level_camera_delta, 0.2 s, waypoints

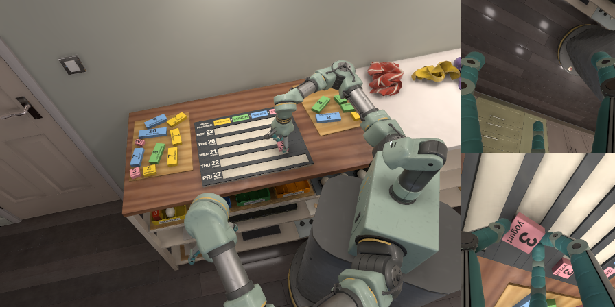R 126 981 814, -1 100 8, -18 -8 98, 31, tips 0 -49 148, 8 7 147, -9 6 147. L -98 752 244, 0 100 0, 40 0 92, 142, tips 0 82 147, 71 -41 147, -71 -41 147. Base. Camera 1041, -8 79 61, 99 10 0

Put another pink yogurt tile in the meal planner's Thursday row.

R497505500496492501485t500512499i494491496m505494497 L500500500500500500500 B500500500
